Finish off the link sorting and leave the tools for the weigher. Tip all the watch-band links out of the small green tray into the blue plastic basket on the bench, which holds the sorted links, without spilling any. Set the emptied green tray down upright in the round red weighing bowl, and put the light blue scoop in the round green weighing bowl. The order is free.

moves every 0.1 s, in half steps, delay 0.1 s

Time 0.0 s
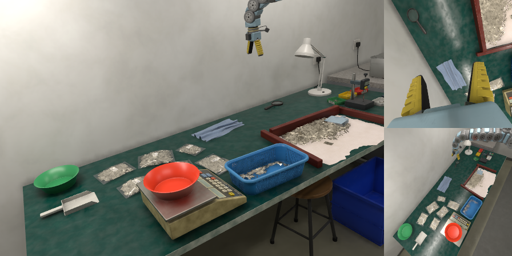C522 R586579709502600503537502407092e626496671

hold
R498504500
R500516500e500516500
R500532500e502532498
R500544498e502544498
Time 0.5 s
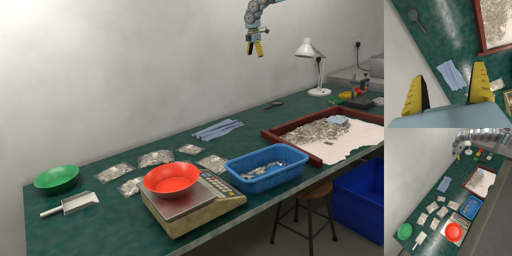C522 R586582709502600503537502407092e626497672

R498552500e498550500
R500556500e498552500
R500550500e500548500
R502546500e502544498
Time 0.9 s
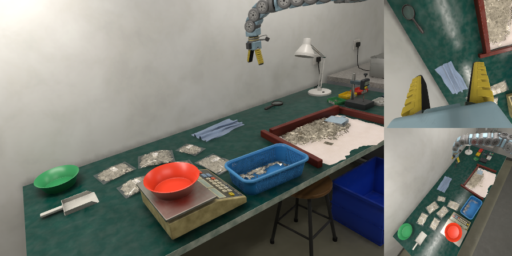C522 R586593709502600503537502407092e626508672

R500542500e502544498
R500538500e502542498
R500526502e502532500
R500512502
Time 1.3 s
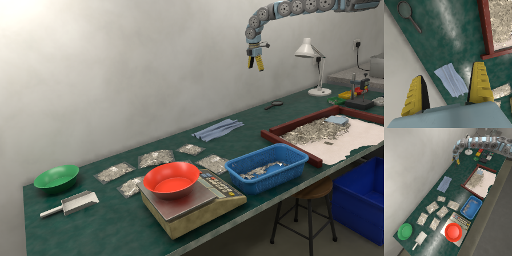C522 R586602709502600503537502407092e626518671

hold
hold
hold
hold
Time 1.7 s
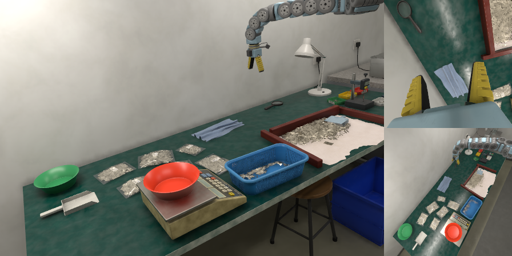C522 R586603709502600503537502407092e626520672

R500518498500492498500
R500538498501486496500
R503556497501480496500
R507566497503474495500
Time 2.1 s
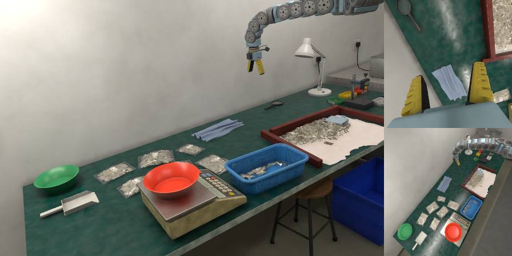C522 R586608709504600503544501410092e624522672

R507574495506468493500
R505578495506466493500
R510576494505466495500
R513574489505466495500
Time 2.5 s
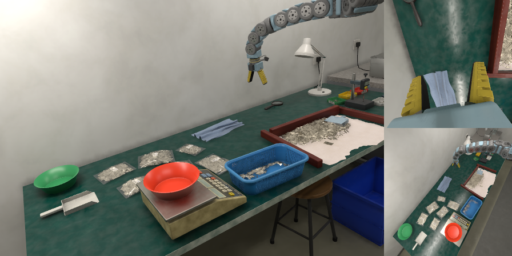C522 R588625708507599507564501423092e621531671

R515572487505466495500
R514568485507466497500
R516562483506466499500
R523558481504466499500
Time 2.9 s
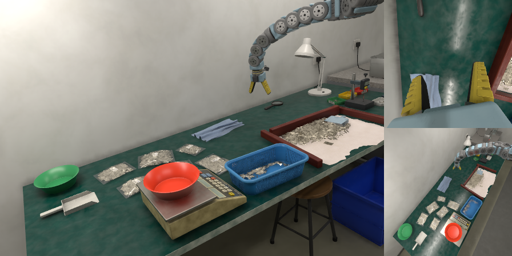C522 R591641705508599512582501442092e620540668

R524550477506464499500
R525546473506464501500
R527540471506466501500
R529538470504468501500
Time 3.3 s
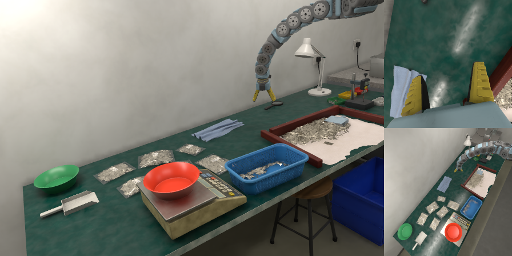C522 R596652699504598518594502466092e621543666

R524532468503472503500e526514485
R520524474503476503500e534520485
R515518481502482502500e527514490
R509512488500488502500e517508496
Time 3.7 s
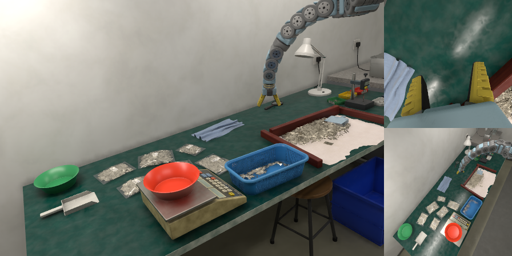C522 R601658693499598521599504486092e626546663

R507504495e513504499
R504502499
R500500500500500500500
R500500500
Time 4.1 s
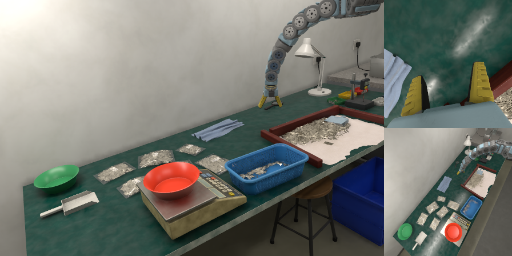C522 R602659692498598521599504490092e629547662

R500500500
B504500500
B512500500
B521500500
B529501500
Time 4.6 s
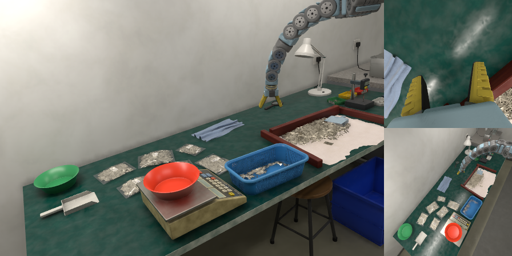C522 R604659693498598521599504490092e630547663

B537501500
B544500500
B550500500
B556501500
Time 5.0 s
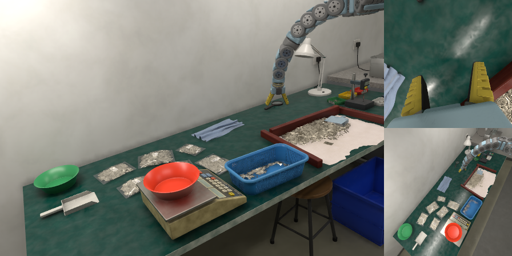C522 R617659701498598521599504490092e644547671

B560501500
B564501500
B567501500
B569501501
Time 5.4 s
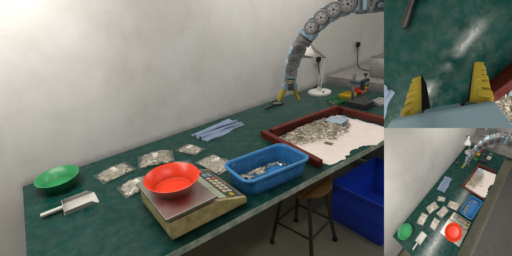C522 R640659714498598521599504490092e666547684

B570501501
B569501500
B568500500
B565500500
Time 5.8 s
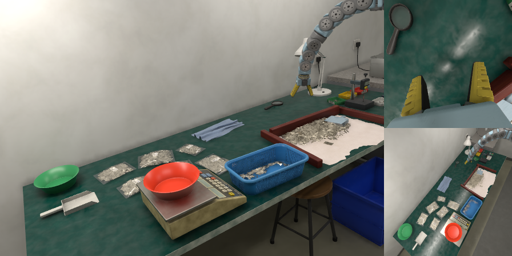C522 R666659730498598521599504490092e692547699

B562501500
B557501500
B552501500
B546501500
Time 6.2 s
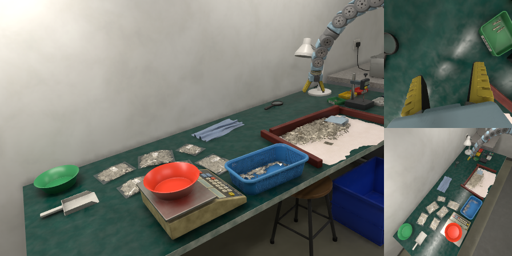C522 R690659743498598521599504490092e716547713

B539500500
B531500500
B523500500
B515500500
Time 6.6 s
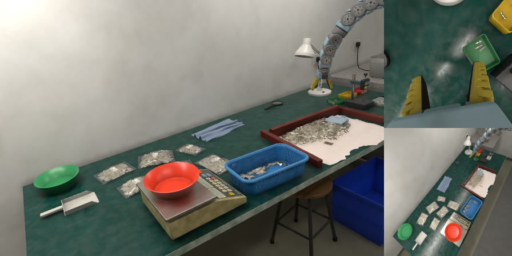C522 R706659752498598521599504490092e732547722

B507500500
hold
hold
hold
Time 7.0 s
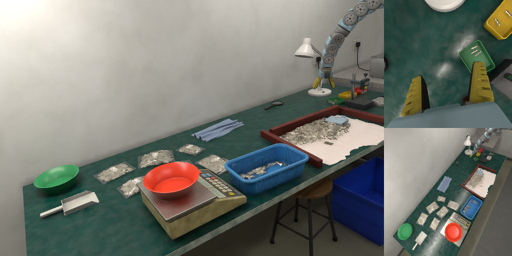C522 R709659754498598521599504490092e735547724

hold
R515510499498494500500
R531520499494486499500
R548528497493480496500
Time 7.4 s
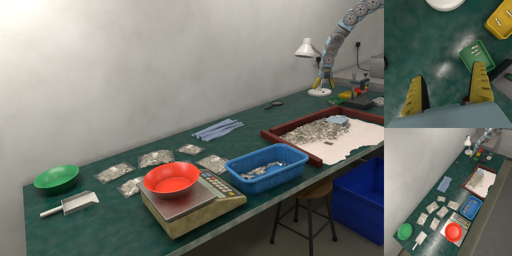C522 R710660754498598520600504492092e736548725

R554532496491476496500e558532513
R559538495489472495500e566538515
R561540493488472497500e558536517
R549534499492476498500
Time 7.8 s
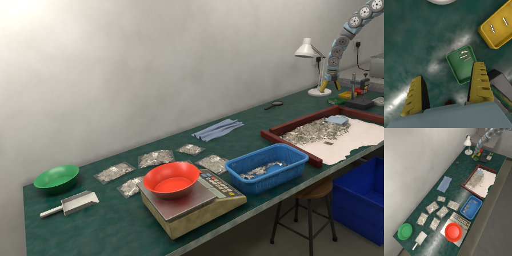C522 R722667753498599513600501509092e747554728

R543532500495482497500
R525532499497488497500
R509534498498494500500
R502536498
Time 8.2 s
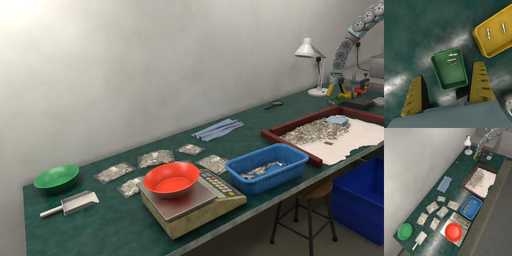C522 R731675753498600507597500524092e754561730

R502534498500500500500e497536497
R500530500e495530495
R498526502
R500516500
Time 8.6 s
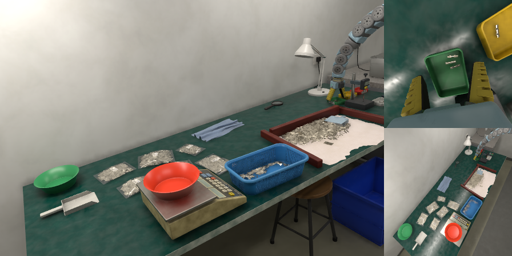C522 R731682753498600506597500524092e755569729

hold
hold
hold
hold
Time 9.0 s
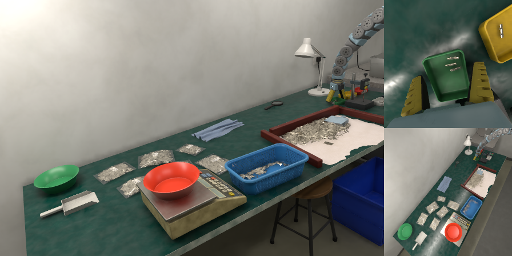C522 R731684753498600507597500524092e755571728

hold
R500500500500500500480
hold
hold
hold
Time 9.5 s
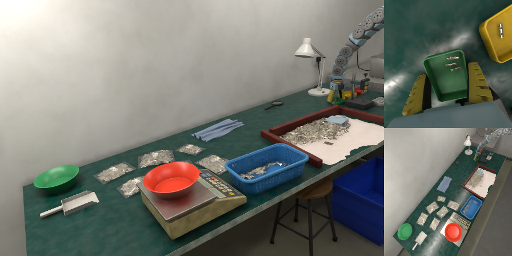C522 R731684753498600507597500524077e755571728

hold
hold
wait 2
R494490501
R485472501500502500500
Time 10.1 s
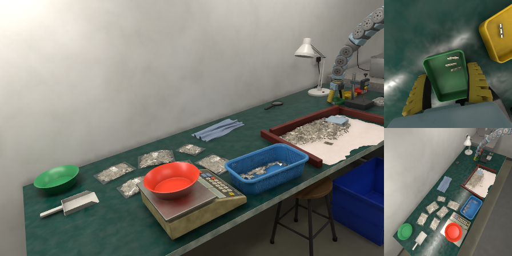C522 R731684753498600507597500524076e755571728

R475468502500510500500
R465480502500520500500
R455496500500528500500
R453502498500532498500
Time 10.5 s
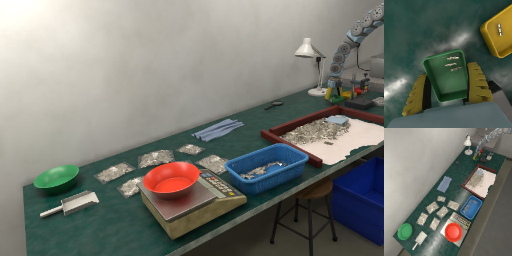C522 R726679753498600507599500517076e751567728

R452502501500534500500
R451504497500534500500
R455502500502532500500
R461502499502526500500
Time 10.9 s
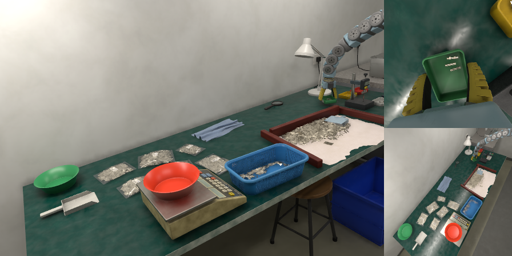C522 R714680753501600506599500488076e743576720

R473506500502520498500
R482514500500514500500
R488518499500508500500
R495520503
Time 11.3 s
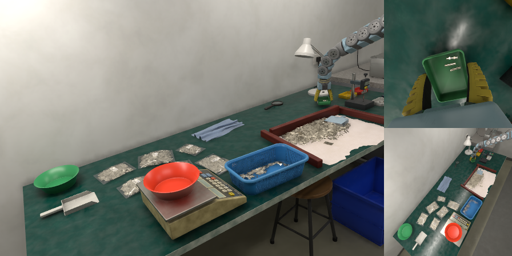C522 R709681752502600506597500475076e738581715

R498518500
hold
R500500502502500500514
hold
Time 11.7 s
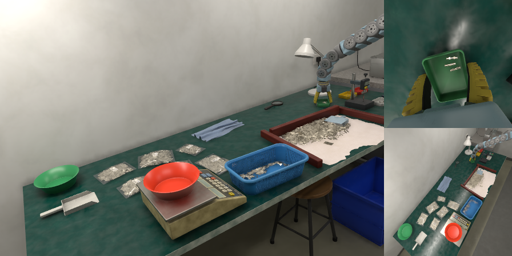C522 R708685752502600506597500474076e736583715

hold
hold
R501502496502500498500
R501502494509500496500e502512472
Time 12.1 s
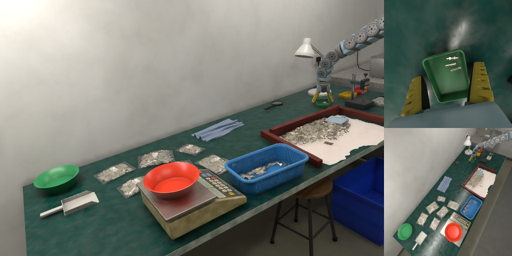C522 R708685753502600507597500474092e736584714

R500502492515500495500e503514462
R498502489522500495500e499520449
R494500492526500494500e492528428
R494498490526500494500
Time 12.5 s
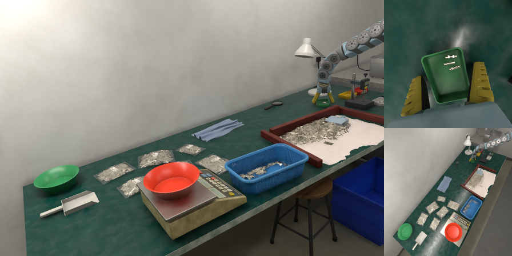C522 R708685752505598518596500474092e737586707

R495498493526500494500
R500500492528502492500
R500502490533502489500
R499500485535500490500
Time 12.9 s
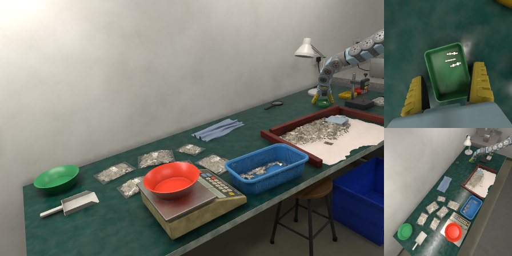C522 R707684750510593536596500473092e732595689

R497500485535498490500
R498498489533500491500
R497498493528500492500
R497498493522498493500
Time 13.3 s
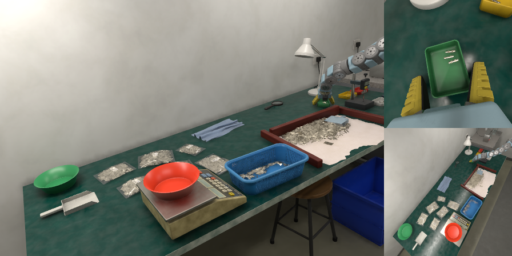C522 R707684747516580557596500473092e729603673

R497500495515498495500
R498500498509500498500
hold
hold
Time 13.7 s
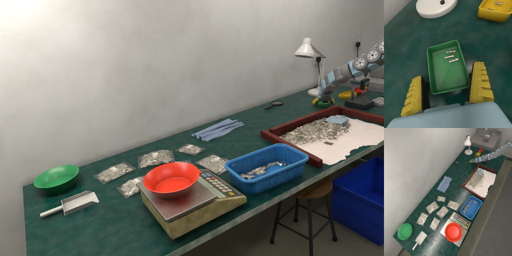C522 R706684746518572567596500474092e729606669

hold
hold
R498500500500500500480
hold
hold
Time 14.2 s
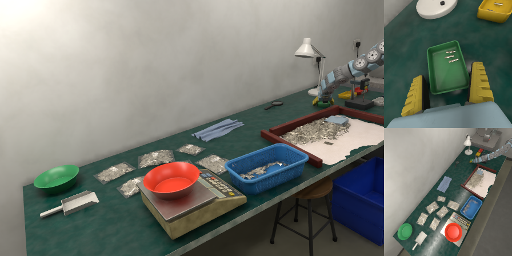C522 R706684746519572567596500474083e728606669

hold
hold
hold
R500494500
R498474498
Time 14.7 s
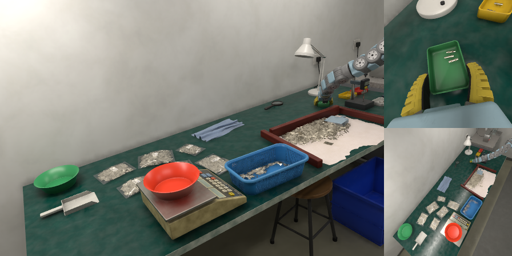C522 R706684746519572567596500474076e728606669

R494454490
R484450470502498500500
R471452448504496499500
R458466425505494497500
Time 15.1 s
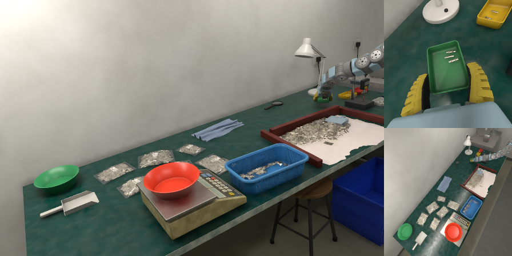C522 R703674742517572567597501475076e727604661

R449478410502492498500
R445480407502492498500
R446484404502492498500
R447486402502490498500
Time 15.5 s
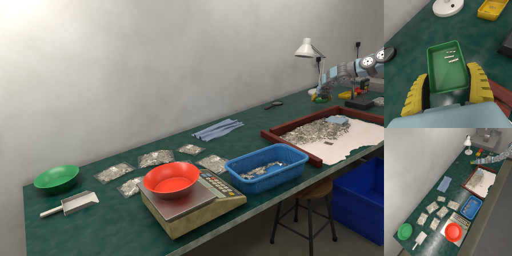C522 R692669722513571569598501481076e724602644

R450486403502490498500
R452484403502490500500
R454484403502488500500
R455484401502488498500
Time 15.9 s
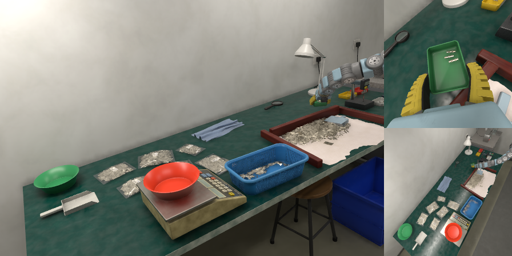C522 R682666701508570571599501489076e722599629

R455484401502488498500
R457484402502488500500
R457484400502488500500
R457484402502488500500
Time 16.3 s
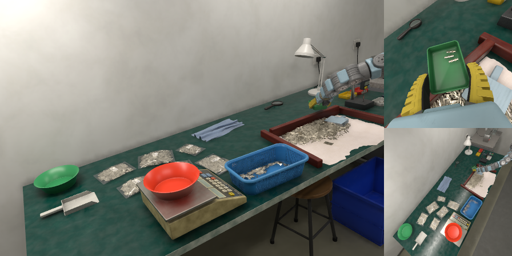C522 R671662676500568573600501500076e721595613

R460486407500490500500
R469490413500490500500
R472490426500490500500
R478492446500494498500
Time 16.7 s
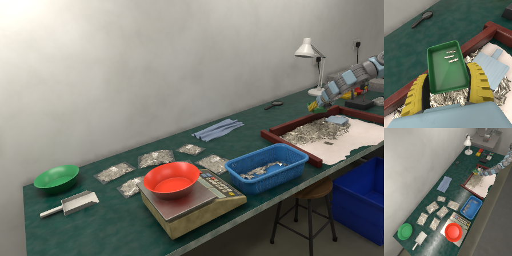C522 R664659658494568573600501507076e720592607

R483494467500496500500
R491496486500498500500
hold
hold
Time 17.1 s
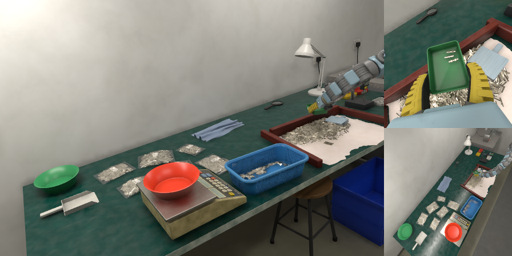C522 R661658652493567573600500509076e718590605

hold
B499500500
B494500500
B484500500
B473500500
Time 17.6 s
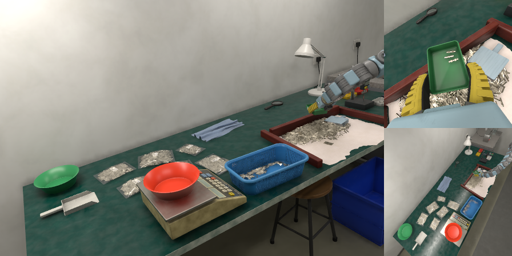C522 R661658652493568573600500509076e717590604

B463500501
B455500501
B448499500
B442499500
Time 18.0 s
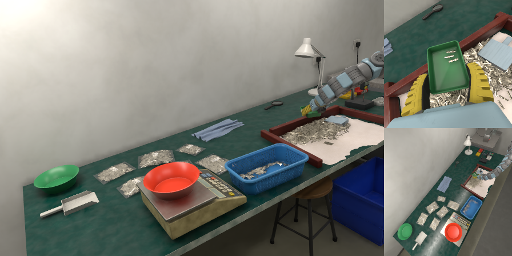C522 R647658644493568573600500510076e704590597

B437500501
B434500501
B433499501
B434499501
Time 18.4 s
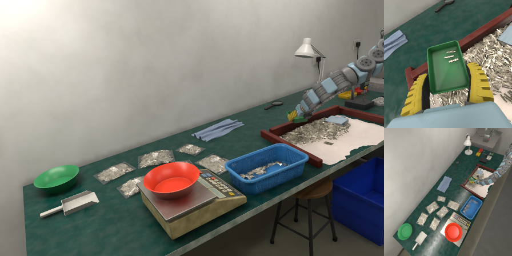C522 R624658630493568573600500510076e680590583

B436500500
B440500500
B446499501
B453499501
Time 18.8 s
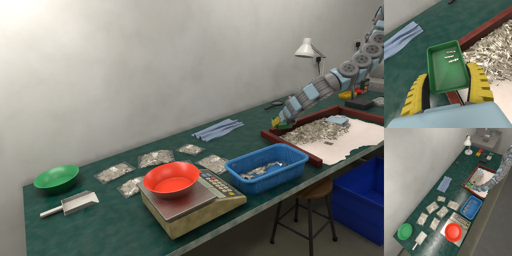C522 R599658616493568573600500510076e656590569

B460500500
B469500500
B479500500
B490500500
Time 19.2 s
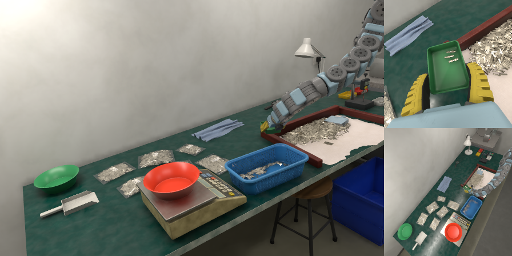C522 R583658606493568573600500510076e640590559

hold
hold
hold
hold
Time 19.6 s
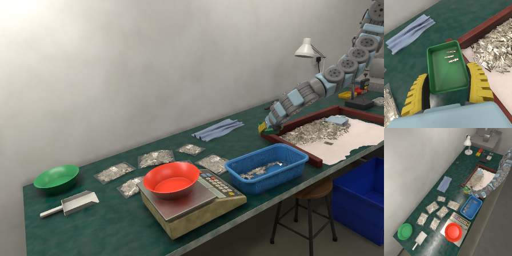C522 R581658605493568573600500510076e638590558

R496500499500498500500
R478502497500492500500
R458504495500486500500
R436504492500478502500
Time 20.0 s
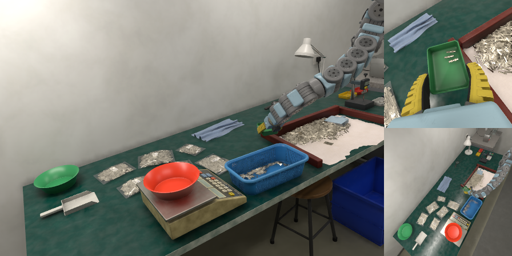C522 R578659604490567573599500514076e637590559

R421504488500472502500
R419504477498468500500
R418500471496466499500e456474531
R429500461494464499500e465480519
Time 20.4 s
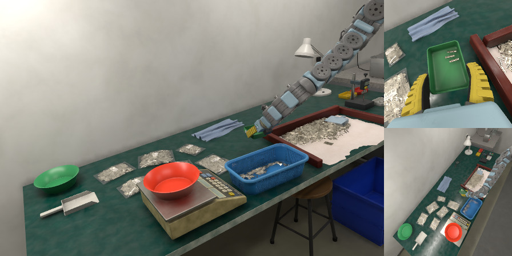C522 R562659601475567570594500534076e627587567

R433498452494464499500e471476512
R442494440492464498500e470474505
R443484427492466498500e472464498
R458480416493468496500e476464486
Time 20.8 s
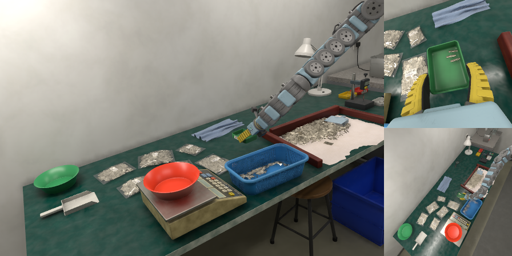C522 R548658590459570559582500557076e619581569

R470476405493472496500e485466474
R489480403491478496500e495474468
R503488404491484494500
R513496417491488496500
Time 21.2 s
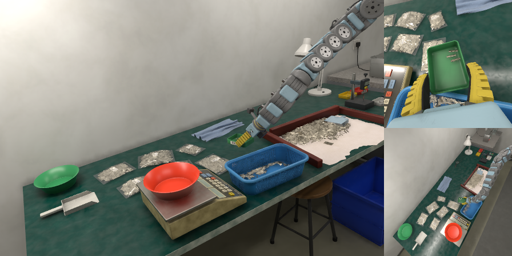C522 R544654570452574546570501572076e616574564

R511496427493492496500
R512498449495496497500
R506498464496496499500
R503500486
